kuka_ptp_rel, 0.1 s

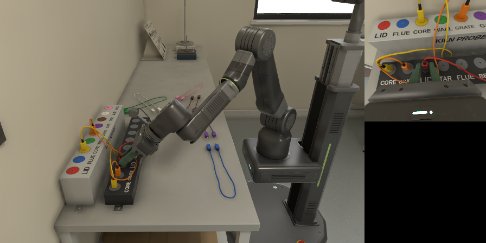R joints -42 42 76 -53 37 78, 672 348 63, 72 0 -70, 0 -100 0, 22. Torso joints 253. Base. Camera 494 1053 567, -1 -89 -46, -100 1 0

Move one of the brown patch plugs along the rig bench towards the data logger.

PTP_REL {A1 -0.04, A2 0.00, A3 -0.06, A4 0.05, A5 0.06, A6 -0.04}
GRIP(27.8)
